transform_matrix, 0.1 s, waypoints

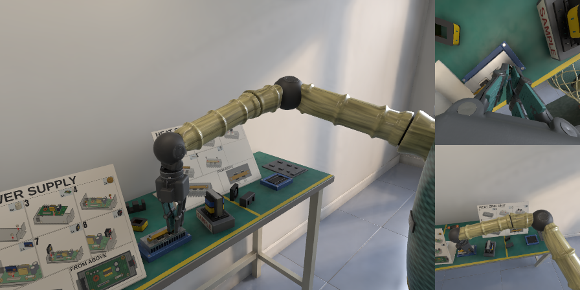R 790 121 68, 0 0 -100, -98 -19 0, 8. Base. Camera 360 738 566, 40 -85 -33, -91 -42 -2
matrix: 0.186 -0.983 0.004 0.790 -0.983 -0.186 0.002 0.121 -0.001 -0.004 -1.000 0.068; gripper: 0.008
base: 0.000 0.000 0.000

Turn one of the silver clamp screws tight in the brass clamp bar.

matrix: -0.280 -0.960 0.004 0.794 -0.960 0.280 0.000 0.120 -0.001 -0.004 -1.000 0.067; gripper: 0.000
